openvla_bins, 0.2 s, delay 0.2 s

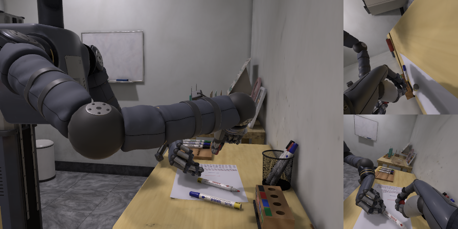R 126 94 823, -26 80 54, 42 -41 81, 1, tips 15 37 125, 22 48 123, 6 59 125, -10 43 56, -22 42 51. L 82 168 871, 82 45 -35, 46 -17 87, 0, tips 15 -41 124, 24 -51 125, 6 -51 125, -10 -40 63, -21 -39 57. Base. Camera 354, 0 -99 -16

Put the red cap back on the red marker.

125 106 102 119 119 134 0 128 129 128 128 128 128 128 128 128 128 128 128 128 128 128 131 124 127 141 129 151 74 128 129 128 128 127 128 128 126 128 128 128 129 128 128 129 128 128 128
